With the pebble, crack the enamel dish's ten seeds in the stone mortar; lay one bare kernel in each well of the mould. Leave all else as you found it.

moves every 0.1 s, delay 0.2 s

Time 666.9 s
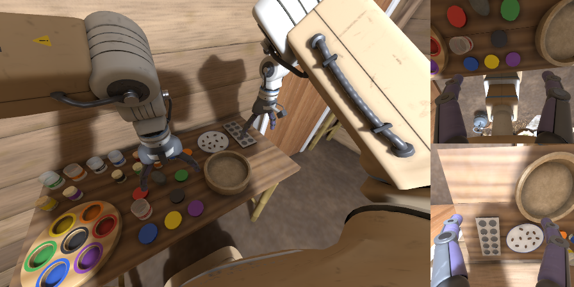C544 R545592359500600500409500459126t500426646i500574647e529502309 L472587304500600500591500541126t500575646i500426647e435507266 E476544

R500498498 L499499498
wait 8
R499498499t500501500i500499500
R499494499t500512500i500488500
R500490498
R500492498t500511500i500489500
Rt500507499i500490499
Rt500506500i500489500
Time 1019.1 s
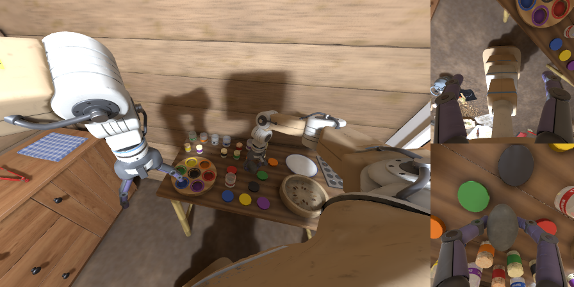C542 R551657372500600499403500475035t500474645i500525645e581565332 L461589300500600500585500553126t500575646i500426647e430508256 E468542

R497513501
R500507498
hold
hold
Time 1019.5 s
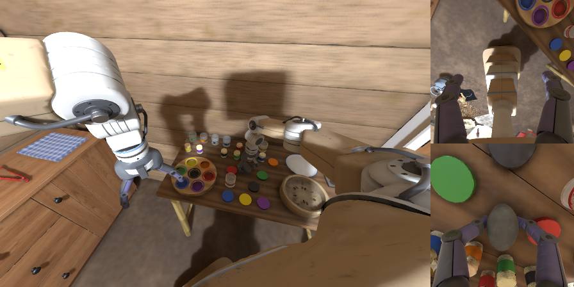C542 R547665376500600500404500471035t500474645i500525645e568568333 L461589300500600500585500553126t500575646i500426647e430508256 E468542

hold
hold
hold
R500498497t500524491i500466486
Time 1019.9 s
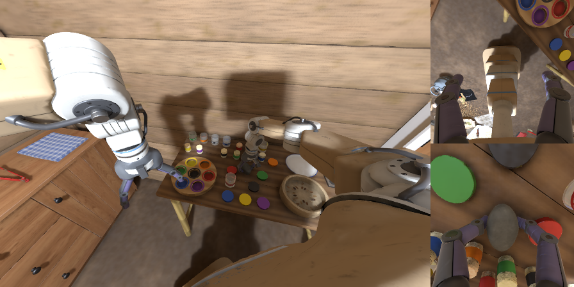C542 R547665376500600500404500471035t500474645i500525645e567569333 L461589300500600500585500553126t500575646i500426647e430508256 E468542

Rt500507498i500489497
Rt500499500i500501500
Rt500497500i500503500
Rt500496500i500506500
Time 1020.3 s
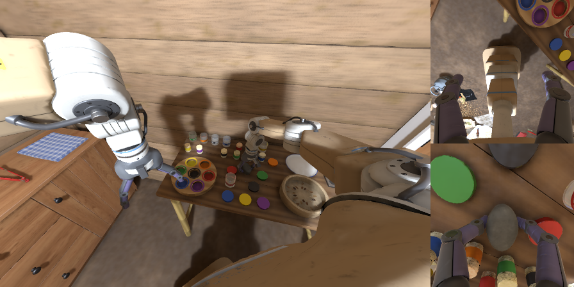C542 R547665376500600500404500471036t500473645i500526645e567569333 L461589300500600500585500553126t500575646i500426647e430508256 E468542

Rt500490500i500511500
R500498497t500490501i500510501
Rt500494501i500506501
hold
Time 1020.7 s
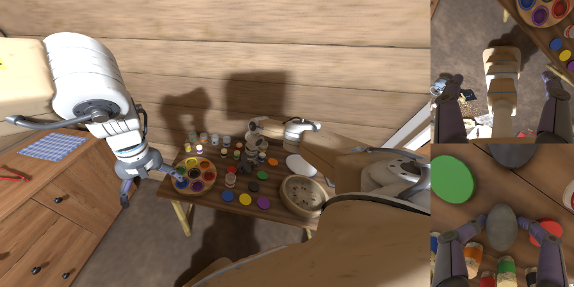C542 R547665376500600500404500471051t500465645i500533646e567569333 L461589300500600500585500553126t500575646i500426647e430508256 E468542

hold
hold
Ri500501500
hold
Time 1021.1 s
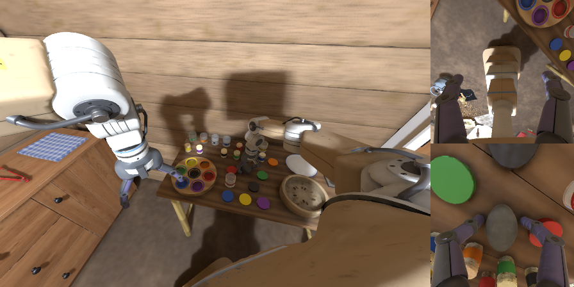C542 R547665376500600500404500471059t500462646i500537646e568569333 L461589300500600500585500553126t500575646i500426647e430508256 E468542

hold
hold
hold
hold
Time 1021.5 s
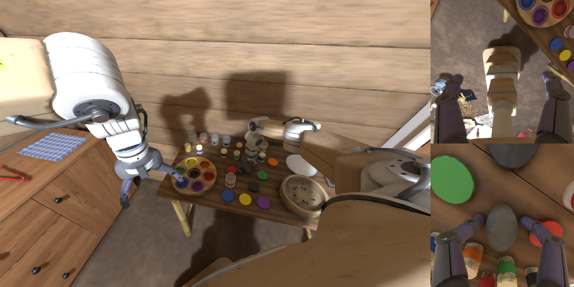C542 R547665376500600500404500471059t500462646i500537646e568569333 L461589300500600500585500553126t500575646i500426647e430508256 E468542

R500497496
hold
hold
hold
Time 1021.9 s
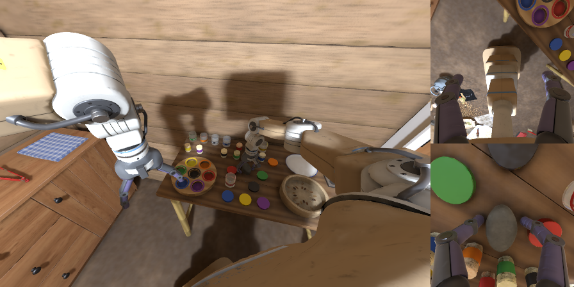C542 R547665376500600500404500471059t500462646i500538646e568569333 L461589300500600500585500553126t500575646i500426647e430508256 E468542

hold
R499495498 L500496498
R499488498e495494499 L500489498e503491500
R500479497e496486499 L500480497e503483500
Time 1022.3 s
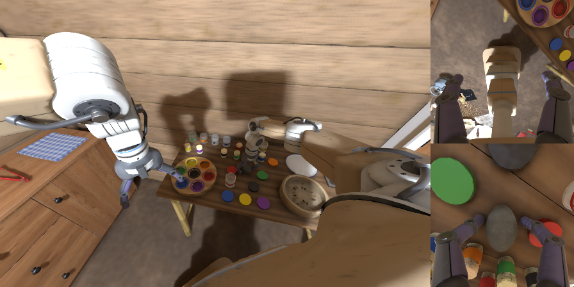C542 R547665375500600500404500471059t500462646i500538646e568569333 L461589300500600500585500553126t500575646i500426647e430508256 E468542

R501474496e497481499 L499475497e503479500
R501474497e497480500 L499475497e503479500
R500476497e496481500 L499477498e503480500
R499479497e494483500 L500481498e503482501
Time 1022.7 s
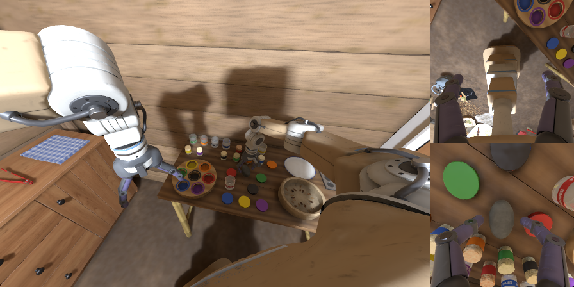C542 R547664376500600500404500471059t500462646i500538646e569571333 L461587300500600500585500553126t500575646i500426647e431508256 E468542

R500479497e494482500 L500480498e503482501
R500481497e493482499 L500483498e502483502
R500488497e491488499 L499490498e501489503
hold
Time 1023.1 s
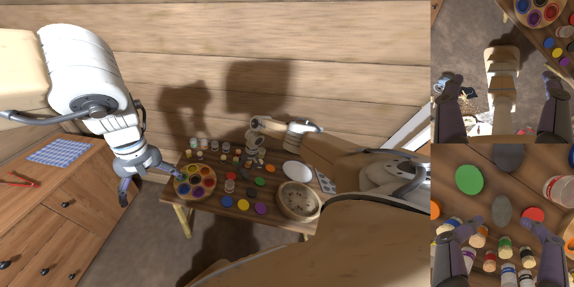C542 R547664376500600500404500471059t500462646i500538646e569571332 L461587300500600500585500553126t500575646i500426647e431508256 E468542

hold
hold
hold
R500497497 L500498497
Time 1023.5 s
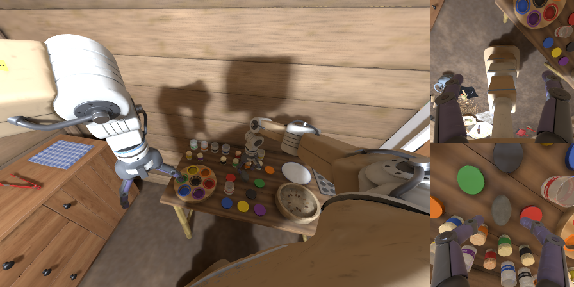C542 R547666376500600500404500471059t500462646i500538646e567572332 L461589300500600500585500553126t500575646i500426647e430508256 E468542

hold
hold
hold
hold
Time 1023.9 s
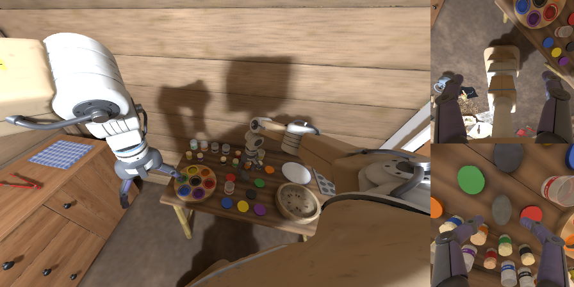C542 R547665376500600500404500471059t500462646i500538646e568571332 L461589300500600500585500553126t500575646i500426647e430508256 E468542

Rt500496501i500504501
Rt500484503i500516503
Rt500476503i500528502
Rt500471499i500531499
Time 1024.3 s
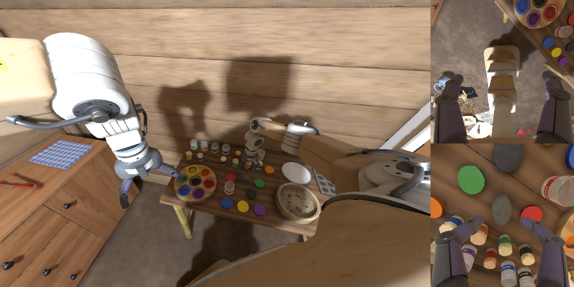C542 R547665376500600500404500471063t500460647i500539647e568571332 L461589300500600500585500553126t500575646i500426647e430508256 E468542

Rt500481498i500523497
Rt500487497
hold
hold
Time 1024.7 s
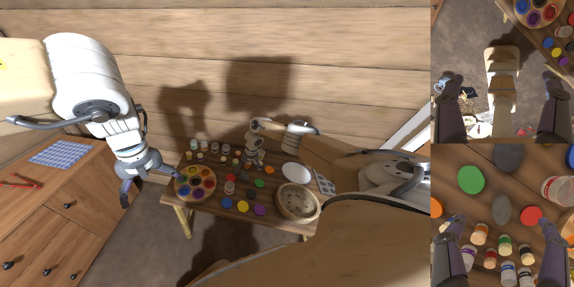C542 R547665376500600500404500471125t500430647i500571647e568571332 L461589300500600500585500553126t500575646i500426647e430508256 E468542

hold
hold
R512498490500499500500t500506500i500493500
R526498482500498500500t500513500i500488500
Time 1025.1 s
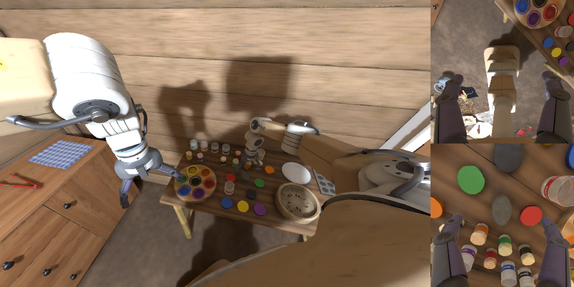C542 R547665376500600500404500471126t500426646i500574646e568571332 L461589300500600500585500553126t500575646i500426647e430508256 E468542

R540498474500497500500i500488500
R548498469500496500500t500510500i500489500
R552499467500496500500t500506500i500489500
R552500467500495501500t500505500i500488500
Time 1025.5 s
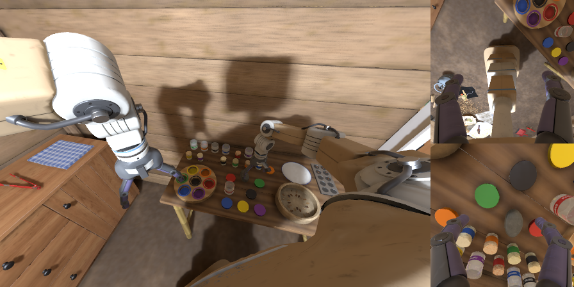C542 R560665368500600501405500468108t500438646i500562647e583572328 L461589300500600500585500553126t500575646i500426647e430508256 E468542

R553501467499495501500t500505500i500489500
R551501468499495500500t500506500i500489498
R546502471500496500500t500507500i500488493
R539502475500497500500t500508500i500488489
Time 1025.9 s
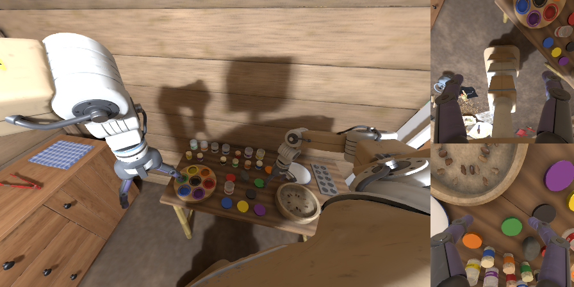C542 R580666356500600500407500462090t500444646i500551647e605566318 L461589300500600500585500553126t500575646i500426647e430508256 E468542

R529502481500498500500t500508499i500487486
R520502486500499500500t500508496i500489490
R512500492500499500500t500508493i500490494
Rt500508490i500491498
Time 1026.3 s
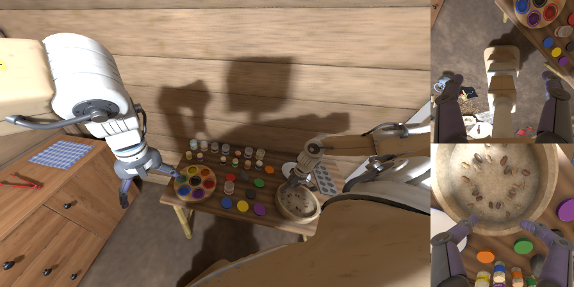C542 R598668345500600500410500457062t500454646i500533634e615558312 L461589301500600500585500553126t500575646i500426647e430508256 E468542

R500499498t500512487i500487499
R499499498t500511490i500488499
Rt500508494i500495500
Rt500506498i500496500
